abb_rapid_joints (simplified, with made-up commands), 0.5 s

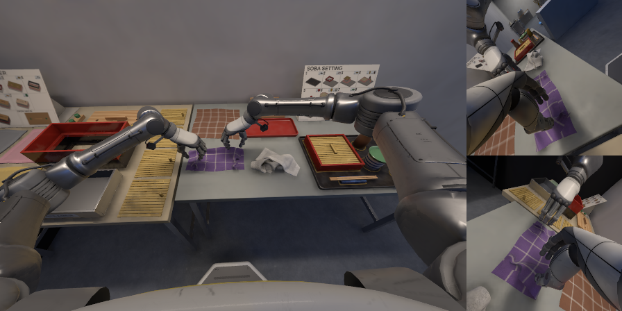R joints 75 42 -83 91 106 -44 -38, 649 -36 902, 0 0 -100, 0 100 0, 40, tips 14 23 134, 25 79 136, 6 79 135, -11 79 131. L joints 43 49 -44 108 84 -67 -38, 595 149 900, 7 0 -100, 0 100 0, 39, tips 14 -23 134, 25 -79 135, 7 -78 135, -11 -79 132. Torso joints 757. Base. Head -3 50. Camera 133 -3 1451, 64 -3 -77, -5 -100 0
T_ROB_R: MoveAbsJ [75.4,42.1,-82.6,90.9,106.3,-43.7,-37.5], v10, fine, tool0;
T_ROB_R: g_MoveTo 39.6;
T_ROB_R: Set_thumb [14.0,22.9,133.9];
T_ROB_R: Set_index [24.8,78.9,135.6];
T_ROB_R: Set_middle [6.5,78.6,135.3];
T_ROB_R: Set_ring [-11.5,79.1,131.3];
T_ROB_L: MoveAbsJ [43.1,48.8,-44.3,108.4,83.8,-67.5,-37.7], v10, fine, tool0;
T_ROB_L: g_MoveTo 38.9;
T_ROB_L: Set_thumb [14.1,-23.3,134.2];
T_ROB_L: Set_index [24.9,-78.6,135.0];
T_ROB_L: Set_middle [6.7,-78.4,135.1];
T_ROB_L: Set_ring [-11.4,-79.0,131.5];
Set_torso [756.9];
Set_base [0.0,0.0,0.0];
Set_head [-2.9,50.0];

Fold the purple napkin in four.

T_ROB_R: MoveAbsJ [76.0,31.7,-80.1,74.7,111.7,-49.2,-44.1], v150, fine, tool0;
T_ROB_R: Set_thumb [14.3,22.6,134.0];
T_ROB_R: Set_index [24.8,78.5,134.9];
T_ROB_R: Set_middle [6.5,78.7,135.3];
T_ROB_R: Set_ring [-11.5,79.2,131.3];
T_ROB_L: MoveAbsJ [44.0,43.8,-47.2,107.6,78.2,-66.1,-34.1], v100, fine, tool0;
T_ROB_L: g_MoveTo 39.5;
T_ROB_L: Set_thumb [13.7,-23.3,134.2];
T_ROB_L: Set_middle [6.7,-78.5,135.1];
T_ROB_L: Set_ring [-11.4,-79.1,131.5];
Set_torso [758.6];
Set_base [0.1,0.3,0.0];
Set_head [-2.8,50.0];
